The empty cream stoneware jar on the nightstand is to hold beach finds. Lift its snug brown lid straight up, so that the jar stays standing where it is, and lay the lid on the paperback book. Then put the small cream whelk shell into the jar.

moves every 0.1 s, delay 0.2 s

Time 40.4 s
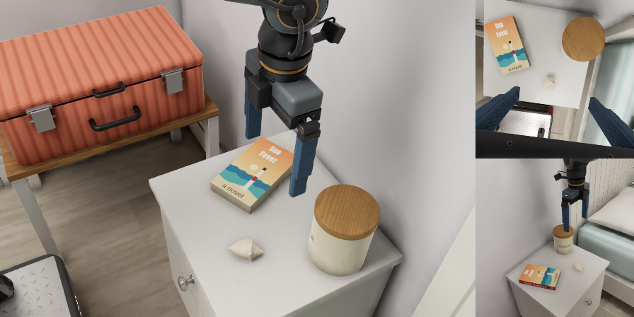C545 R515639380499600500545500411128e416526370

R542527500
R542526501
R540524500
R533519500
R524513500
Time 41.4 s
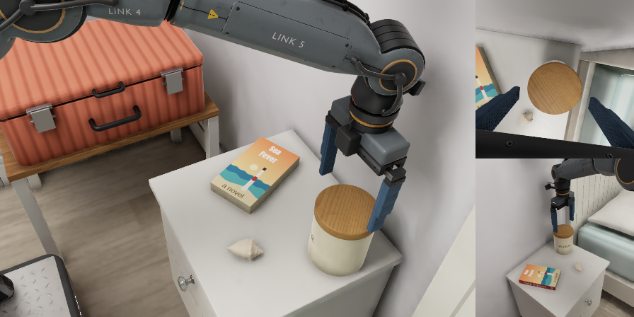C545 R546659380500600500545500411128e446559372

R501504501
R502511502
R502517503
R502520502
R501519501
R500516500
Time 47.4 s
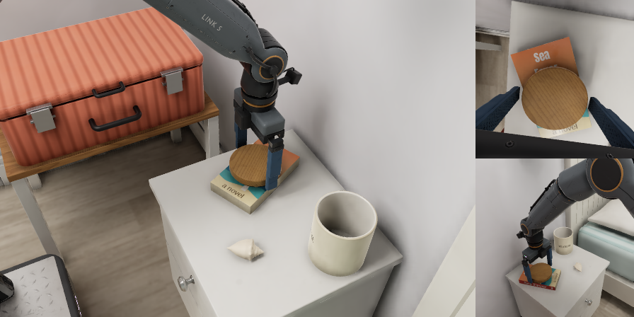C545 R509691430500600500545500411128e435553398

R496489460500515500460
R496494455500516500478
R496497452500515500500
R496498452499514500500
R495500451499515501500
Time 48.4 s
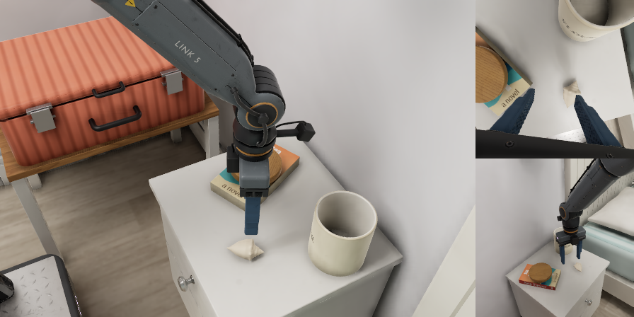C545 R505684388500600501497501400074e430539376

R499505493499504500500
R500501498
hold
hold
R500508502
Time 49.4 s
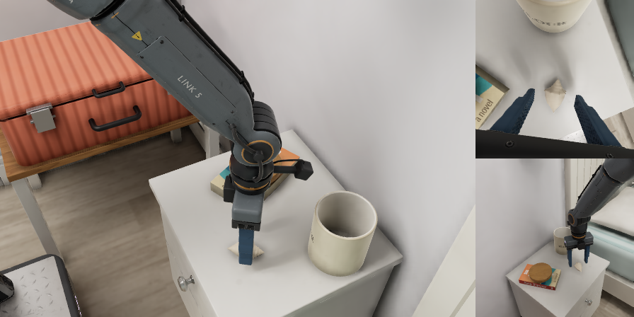C545 R504695380500600500486500401074e435544373

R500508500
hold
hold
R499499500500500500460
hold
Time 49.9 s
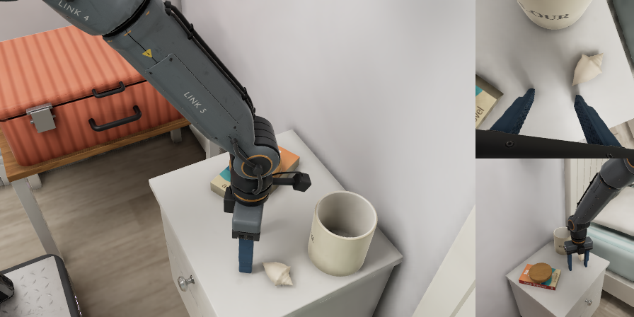C545 R504701380500600500486500401074e438548373

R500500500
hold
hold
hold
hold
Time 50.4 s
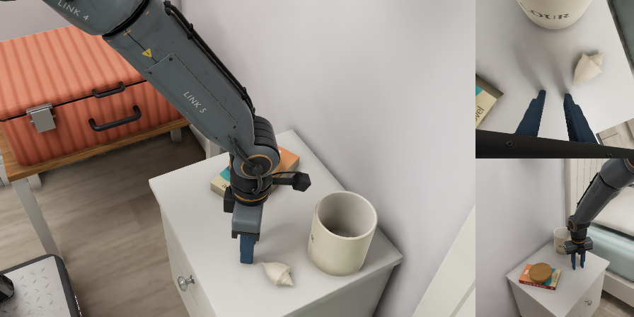C545 R504700380500600500486500401034e438548373

hold
R500490500500505500540
R501479499500511500500
R504474496500515500500
R508477493500517500500
R513481488500518500500
R517487483500519500500
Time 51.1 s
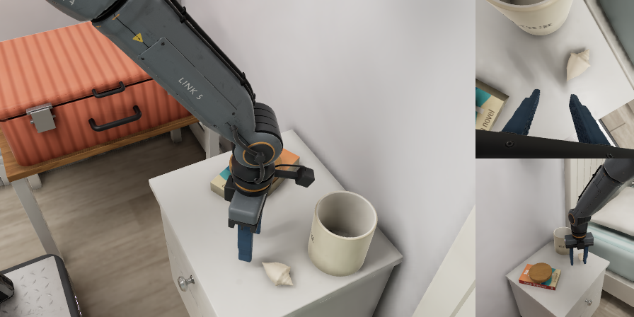C545 R505692379500600500469500405066e435544373

R521493478500519500500
R523497477500518500500
R521500479500515500500
R517500485500511500500
R509500491500506500500
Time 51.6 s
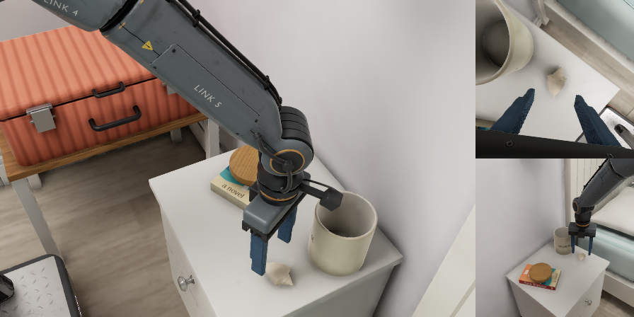C545 R516687369500600500438500421074e436545367

hold
hold
hold
R500508502
R500517503
R500524502
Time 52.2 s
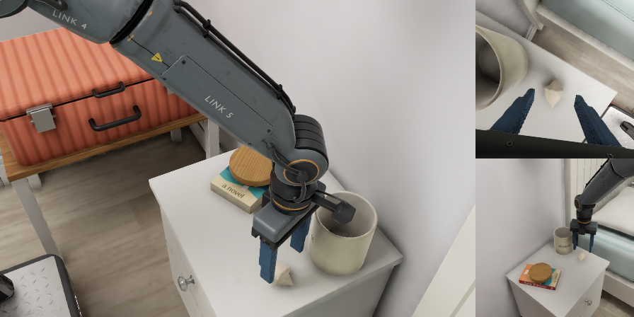C545 R519687365500600500432500426074e439548365

R500524501
R499522501
R500516500
R500508500
hold
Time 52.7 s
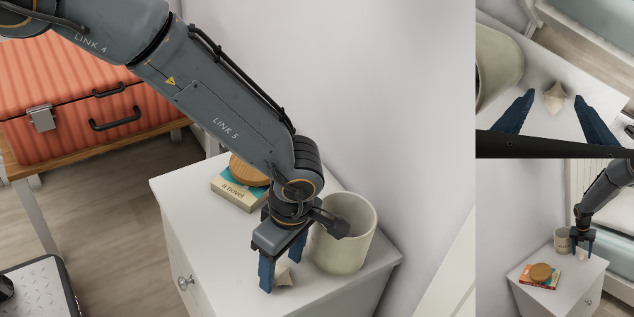C545 R519698366500600500433500426074e443554365

hold
R500500500500500500460
hold
hold
hold
hold
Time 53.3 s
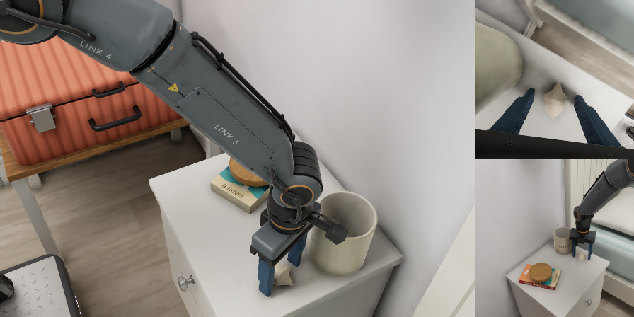C545 R519700366500600500433500426073e444556365

hold
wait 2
R500491500
R500480500
R500467500
R500458500
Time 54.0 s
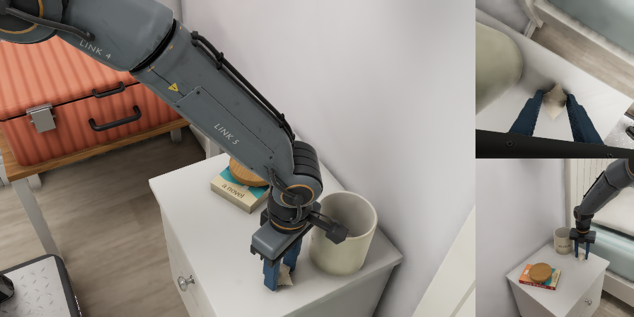C545 R519699366500600500433500426044e443555365

R501451500
R503451501
R513455506
R524463513
R535477518
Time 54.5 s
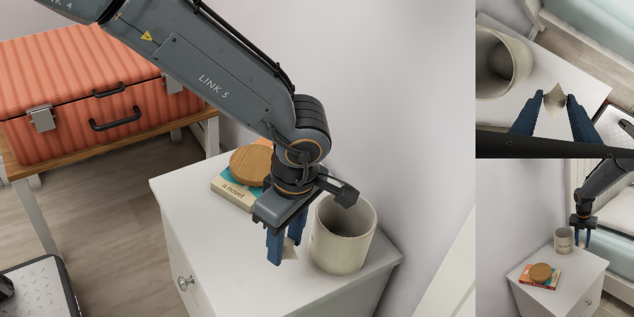C545 R519676366500600500433500426044e435543365

R542491521
R543499521
R540500520500500499500
R530500515
R520501511
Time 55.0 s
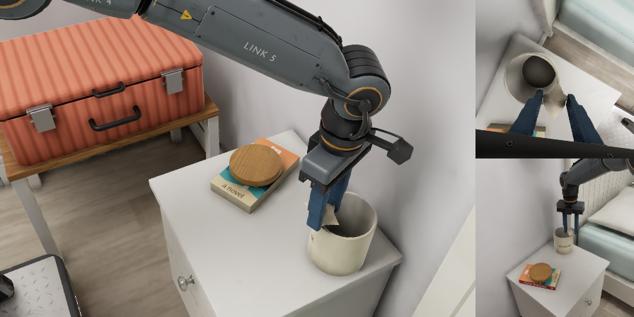C545 R538665376499600500433499426044e442553370

R511500505
hold
hold
hold
R499510500
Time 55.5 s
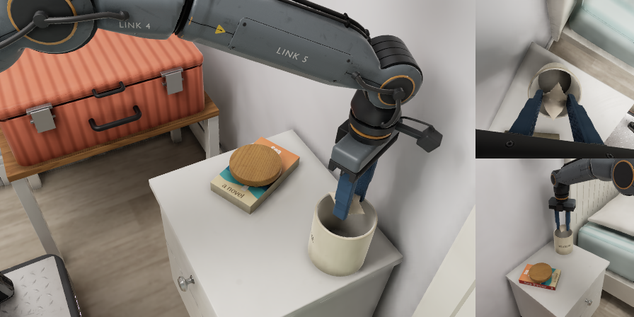C545 R547665380500600500433500426044e447563372

R499522500
R499534499
R500539499
R500543500
R500541501
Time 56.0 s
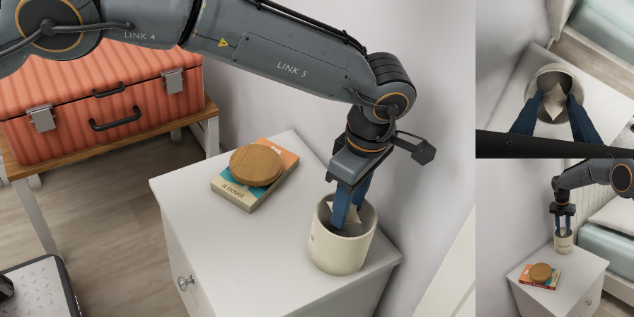C545 R547674380500600500433500426044e449566372

R500538500
R500534500
R500524500
R500515500
R500507500
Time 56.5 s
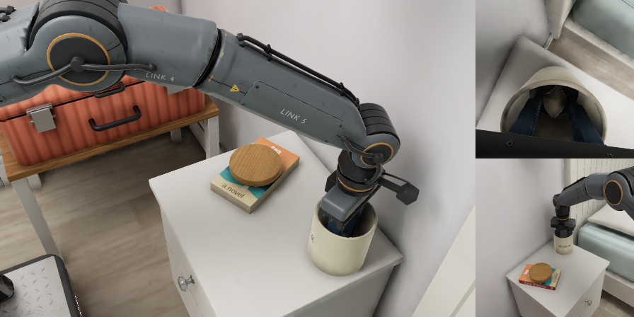C545 R547696380499600500433500426044e454577373

hold
hold
R500501500500500500510
R500501500500500500508
hold
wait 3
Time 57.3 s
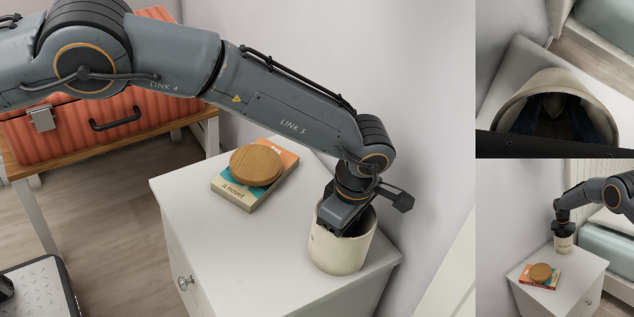C545 R547699380500600500433500426052e454579373

R500494500
R500484500
R500472500
R500462500
R500454500
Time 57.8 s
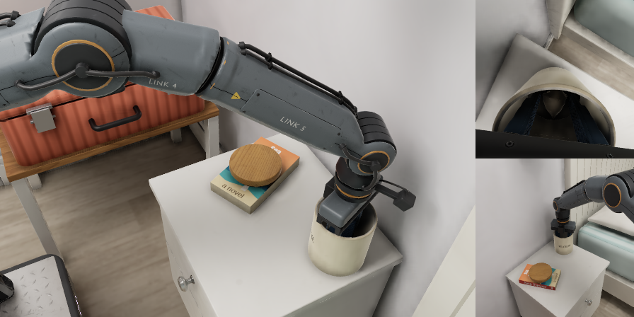C545 R547697380500600500433500426052e454578373

R500448500
R500446500
R500448500
R500457500500500501540
R500467500500500500540
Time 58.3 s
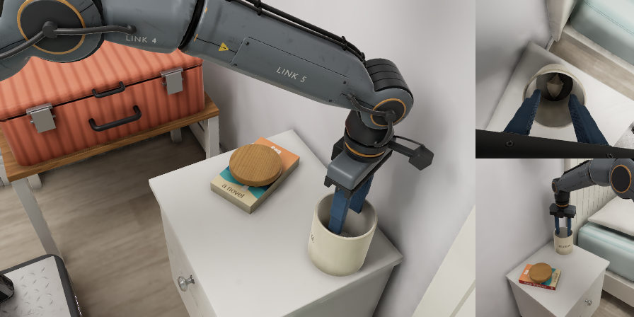C545 R547671380500600500433500426052e448564372

R500481500500500500540
R500492500500500500540
R500500500500500501540
R500500500500500501540
R500501500500500500537
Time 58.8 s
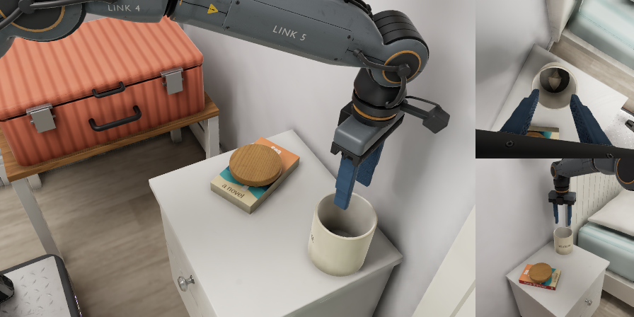C545 R547656380500600500433500426069e445559372

R500500500
hold
hold
hold
hold
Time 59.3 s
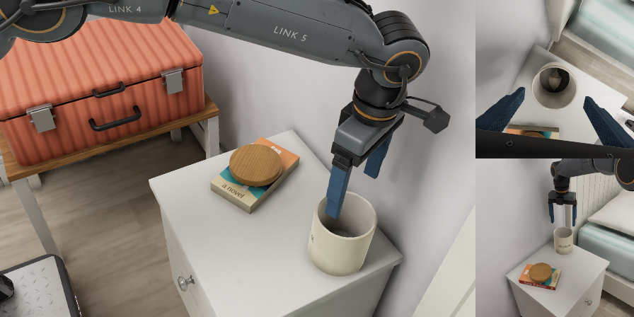C545 R547656380500600500433500426120e446559372

hold
hold
hold
hold
hold
